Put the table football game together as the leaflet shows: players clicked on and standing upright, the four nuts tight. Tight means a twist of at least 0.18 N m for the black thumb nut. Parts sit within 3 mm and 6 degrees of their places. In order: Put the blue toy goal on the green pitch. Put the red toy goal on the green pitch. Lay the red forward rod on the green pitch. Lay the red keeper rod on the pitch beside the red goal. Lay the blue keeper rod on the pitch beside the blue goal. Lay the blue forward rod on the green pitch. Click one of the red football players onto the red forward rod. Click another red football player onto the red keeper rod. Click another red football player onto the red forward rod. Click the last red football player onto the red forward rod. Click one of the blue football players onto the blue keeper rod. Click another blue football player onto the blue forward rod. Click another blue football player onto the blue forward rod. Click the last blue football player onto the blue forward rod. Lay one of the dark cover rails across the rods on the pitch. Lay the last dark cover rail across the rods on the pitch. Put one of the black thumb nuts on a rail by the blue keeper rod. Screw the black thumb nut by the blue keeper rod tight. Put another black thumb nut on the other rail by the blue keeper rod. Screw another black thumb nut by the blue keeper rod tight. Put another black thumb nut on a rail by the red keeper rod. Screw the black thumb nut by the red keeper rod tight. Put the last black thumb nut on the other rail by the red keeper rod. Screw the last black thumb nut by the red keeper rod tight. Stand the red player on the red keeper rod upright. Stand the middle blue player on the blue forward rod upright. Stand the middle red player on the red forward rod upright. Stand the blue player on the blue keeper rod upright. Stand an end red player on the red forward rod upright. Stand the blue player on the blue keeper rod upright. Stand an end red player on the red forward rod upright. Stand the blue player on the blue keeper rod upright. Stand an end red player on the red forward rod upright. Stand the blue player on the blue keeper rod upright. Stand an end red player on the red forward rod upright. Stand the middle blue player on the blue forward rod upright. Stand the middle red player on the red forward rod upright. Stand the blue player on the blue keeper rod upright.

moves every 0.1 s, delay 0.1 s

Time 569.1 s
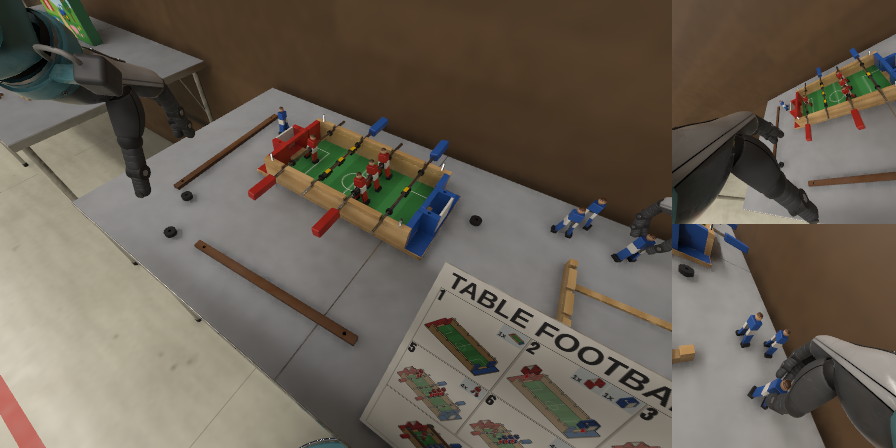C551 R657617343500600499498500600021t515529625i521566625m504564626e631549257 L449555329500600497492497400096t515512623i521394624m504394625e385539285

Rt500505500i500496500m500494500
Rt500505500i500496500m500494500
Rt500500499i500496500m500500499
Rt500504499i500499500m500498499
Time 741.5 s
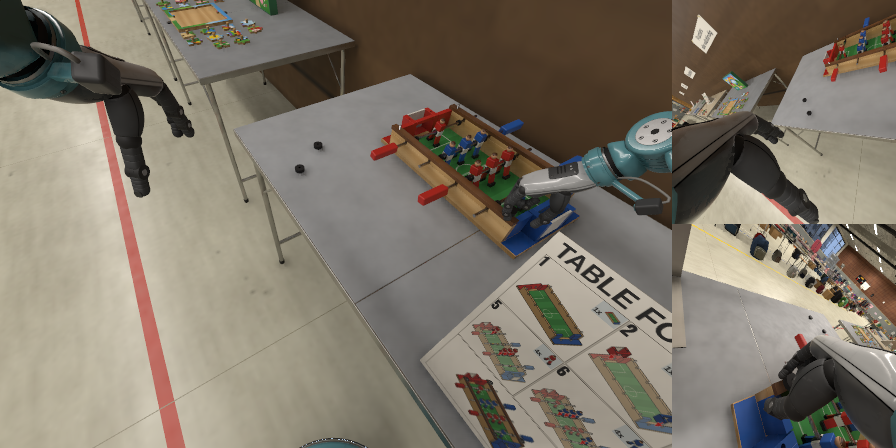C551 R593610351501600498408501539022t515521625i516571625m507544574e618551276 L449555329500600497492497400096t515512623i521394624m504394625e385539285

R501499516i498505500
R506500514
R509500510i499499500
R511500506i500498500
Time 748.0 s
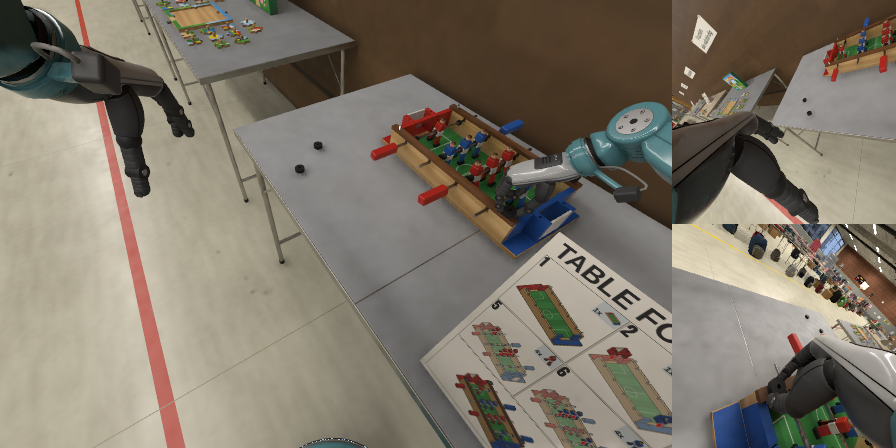C551 R591610356501600499408501539010t515528624i516562625m507544572e613551281 L449555329500600497492497400096t515512623i521394624m504394625e385539285

R501501500501522500500m500500497
R501501500501533501500m500500497
R501501500501537501500
R501501500500537500500m500500497
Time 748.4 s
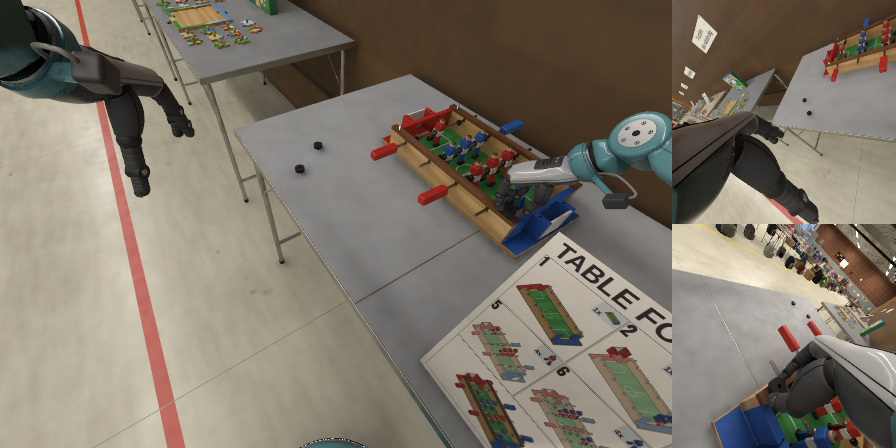C551 R591610356501600500427501568010t515529624i515562625m507544568e622550272 L449555329500600497492497400096t515512623i521394624m504394625e385539285

R501501500500537500500e511489489
R500501500500537501500m500500497
R500501500500537501500
R501501500500537501500t505528489m500501498
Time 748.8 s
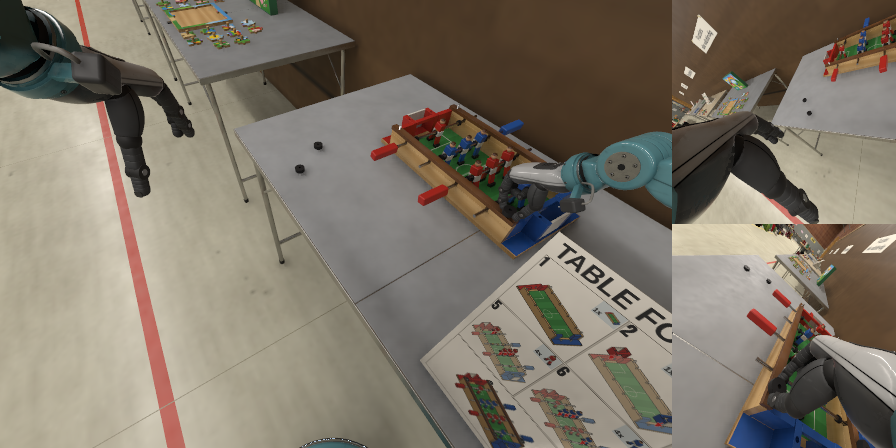C551 R591610356500600499478501598009t513529624i515562625m507544564e625547268 L449555329500600497492497400096t515512623i521394624m504394625e385539285

R501501500500537500500
R501501501501537500500
R501501501501537500500e489504514
R501501500500538500500
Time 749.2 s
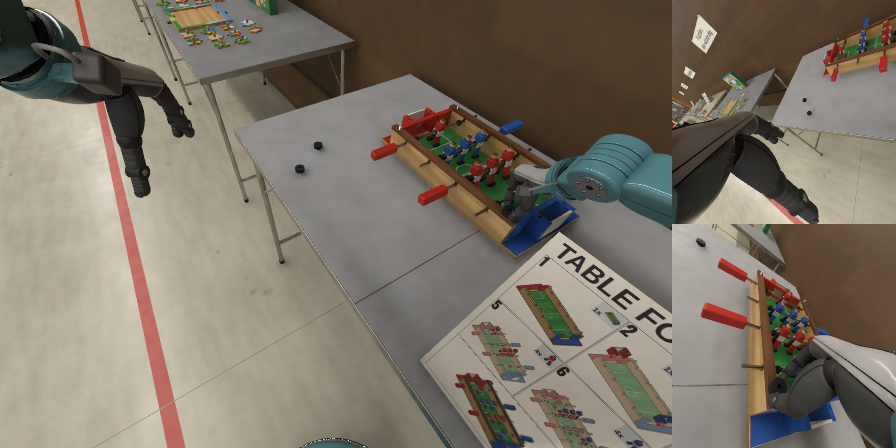C551 R591610356500600500524500597010t514528624i515562625m507545563e622549271 L449555329500600497492497400096t515512623i521394624m504394625e385539285

R500501500499538500500
R500501500500537500500
R501501500500537499500
R501500500499537499500
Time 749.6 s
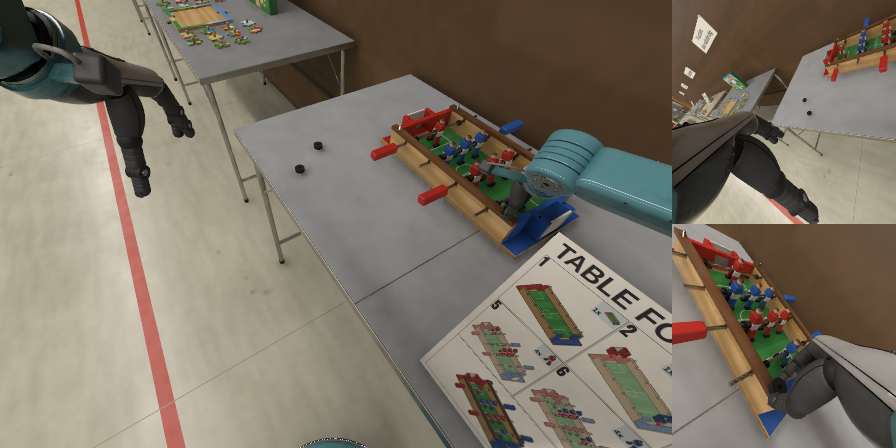C551 R591610356500600501571500571010t514528624i515562625m507545563e614552280 L449555329500600497492497400096t515512623i521394624m504394625e385539285

R500501500499537500500e473503523
R500501500499537500500
R500500500499537500500t507529490i505474489
R500501500499538500500
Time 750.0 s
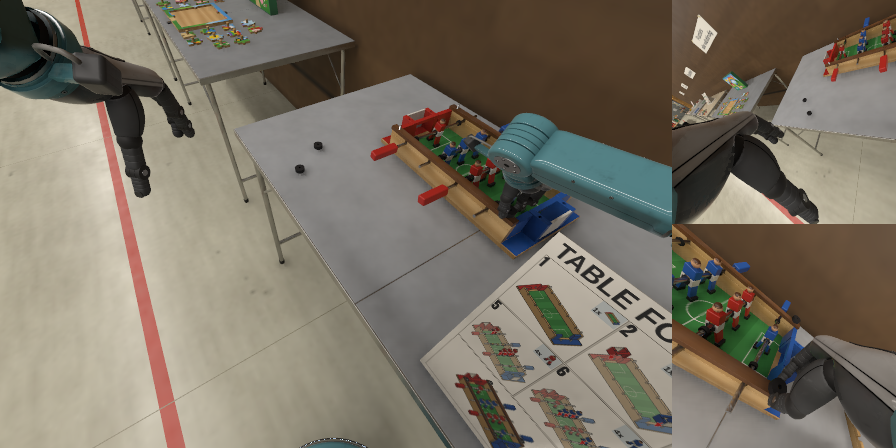C551 R591610356500600500597500524010t514528624i515562625m507545563e603554288 L449555329500600497492497400096t515512623i521394624m504394625e385539285

R500501500500538500500
R500501499500529500500
R500501500499514500500
R500501500499504500500
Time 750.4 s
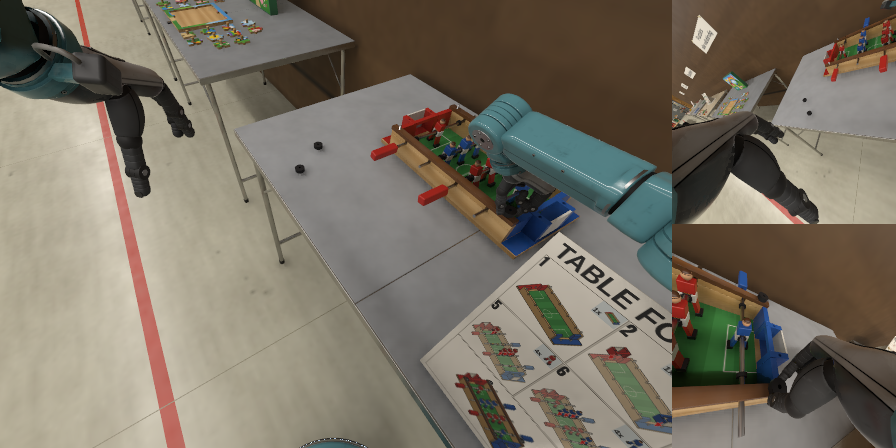C551 R591610356500600500598500479010t515528624i515562625m507545563e592555294 L449555329500600497492497400096t515512623i521394624m504394625e385539285

hold
hold
R501501501500499500500t502515496i502486496
R501501502500498500500t499500500i500499500
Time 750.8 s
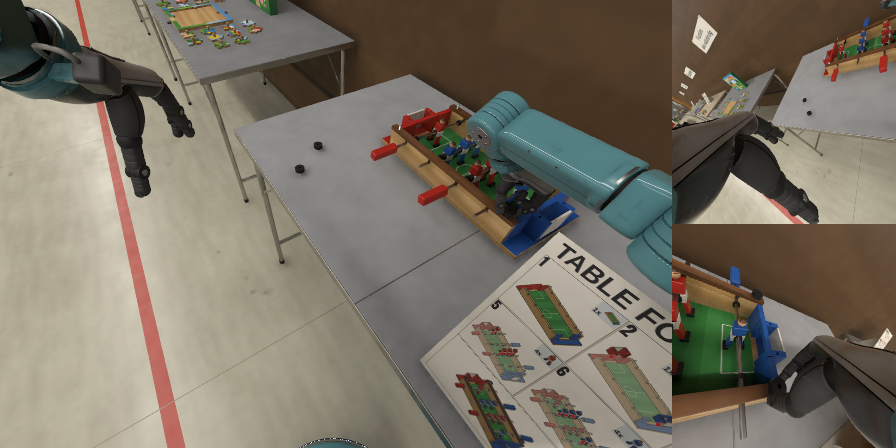C551 R591610356500600500598500478010t515528624i515562625m507545563e592555294 L449555329500600497492497400096t515512623i521394624m504394625e385539285

R501501502500497500500t500499500i500501500
R500501501500493500500t501499500i500501500
R500501501500477500500t501499500i500501500e522497490
R500500501500460500500t501498500i500502500
